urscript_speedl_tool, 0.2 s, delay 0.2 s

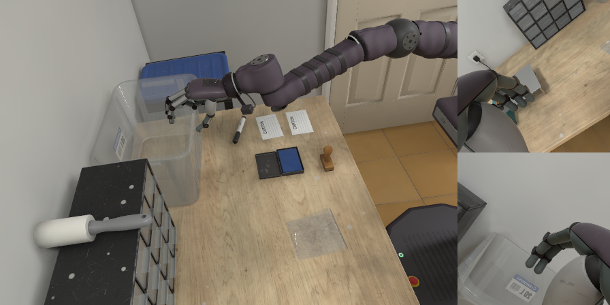R -191 617 746, -58 82 1, -82 -58 0, 60, tips 15 4 140, 24 79 141, 7 80 141, -9 32 71, -22 32 63. L 447 570 226, 0 100 0, 100 0 8, 114, tips 15 24 137, 21 -109 141, 4 -109 141, -13 -110 136, -28 -111 118. Camera 897, -9 70 71, 99 13 0

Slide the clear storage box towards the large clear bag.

speedl(in_tool([0.013, -0.017, 0.040, -0.12, -0.01, 0.05]), a=5) # right
rq_move(135) # right
set_thumb([0.000, 0.031, 0.000]) # right
set_index([-0.003, -0.023, 0.000]) # right
set_middle([-0.001, -0.025, 0.000]) # right
set_ring([0.000, 0.000, 0.000]) # right
set_little([0.000, 0.000, 0.000]) # right
speedl(in_tool([0.000, 0.000, 0.000, 0.00, 0.00, 0.00]), a=5) # left
rq_move(0) # left
set_thumb([0.000, 0.000, 0.000]) # left
set_index([0.000, 0.000, 0.000]) # left
set_middle([0.000, 0.000, 0.000]) # left
set_ring([0.000, 0.000, 0.000]) # left
set_little([0.000, 0.000, 0.000]) # left
